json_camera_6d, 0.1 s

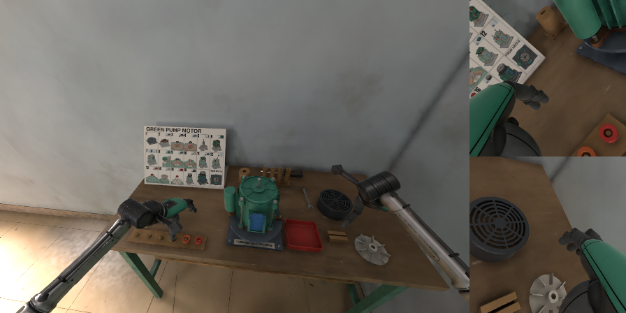R 405 199 577, -6 83 55, 84 -26 49, 96, tips 15 -37 106, 21 129 107, 3 130 108, -13 131 105, -31 125 83. L -183 235 613, 2 78 62, -40 58 -71, 96, tips 15 12 123, 24 -106 124, 6 -106 125, -10 -40 66, -21 -39 59. Base. Camera 648, 0 -81 -59
{"right": {"position": [0.405, 0.199, 0.577], "rotation": [-0.545, -0.490, 0.680, 0.836, -0.255, 0.486], "gripper": 0.096, "thumb": [0.015, -0.037, 0.106], "index": [0.021, 0.129, 0.107], "middle": [0.003, 0.130, 0.108], "ring": [-0.013, 0.131, 0.105], "little": [-0.031, 0.125, 0.083]}, "left": {"position": [-0.183, 0.235, 0.613], "rotation": [0.915, 0.234, -0.330, -0.404, 0.577, -0.710], "gripper": 0.096, "thumb": [0.015, 0.012, 0.123], "index": [0.024, -0.106, 0.124], "middle": [0.006, -0.106, 0.125], "ring": [-0.010, -0.040, 0.066], "little": [-0.021, -0.039, 0.059]}, "base": [0.000, 0.000, 0.000]}

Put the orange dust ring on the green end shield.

{"right": {"position": [0.405, 0.199, 0.577], "rotation": [-0.545, -0.490, 0.680, 0.836, -0.255, 0.486], "gripper": 0.096, "thumb": [0.015, -0.036, 0.105], "index": [0.021, 0.129, 0.107], "middle": [0.004, 0.130, 0.108], "ring": [-0.013, 0.131, 0.104], "little": [-0.030, 0.125, 0.083]}, "left": {"position": [-0.185, 0.255, 0.617], "rotation": [0.928, 0.211, -0.307, -0.372, 0.557, -0.743], "gripper": 0.096, "thumb": [0.015, 0.012, 0.123], "index": [0.024, -0.106, 0.124], "middle": [0.006, -0.106, 0.125], "ring": [-0.010, -0.040, 0.066], "little": [-0.021, -0.040, 0.059]}, "base": [0.000, 0.000, 0.000]}
